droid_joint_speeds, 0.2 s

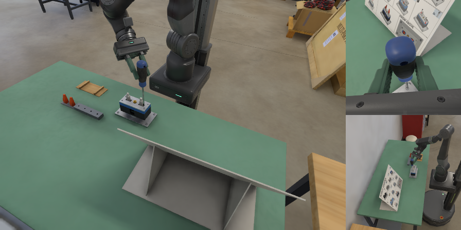R joints 24 13 110 58 67 66, 400 1 245, 38 69 -62, 87 -49 0, 33. Torso joints 506. Base. Camera 852 330 612, -64 -28 -71, -46 88 7

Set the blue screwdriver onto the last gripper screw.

[0.02, 0.00, 0.02, 0.02, 0.01, -0.04, 0.79, 0.000, 0.000, 0.000, 0.00]
